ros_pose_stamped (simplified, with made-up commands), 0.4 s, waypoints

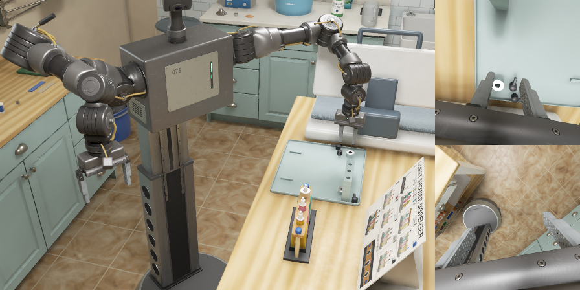R 418 -476 408, 0 0 -100, 0 -100 0, 110. L 361 573 125, 0 0 -100, -86 -50 0, 41. Base. Camera 1488 -884 1230, -69 50 -53, 60 80 -3
right_pose: {position: {x: 0.4175, y: -0.4761, z: 0.4079}, orientation: {x: -1.000, y: 0.000, z: 0.000, w: 0.001}}
right_gripper: {position: 0.1100}
left_pose: {position: {x: 0.3608, y: 0.5726, z: 0.1253}, orientation: {x: 0.867, y: -0.499, z: 0.001, w: 0.002}}
left_gripper: {position: 0.0410}
base: {forward: 0.0000, left: 0.0000, turn_left: 0.000}

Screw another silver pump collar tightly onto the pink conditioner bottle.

right_pose: {position: {x: 0.4177, y: -0.4760, z: 0.4079}, orientation: {x: -1.000, y: 0.000, z: 0.000, w: 0.000}}
left_pose: {position: {x: 0.3358, y: 0.6376, z: 0.0746}, orientation: {x: 0.912, y: -0.411, z: 0.000, w: 0.001}}
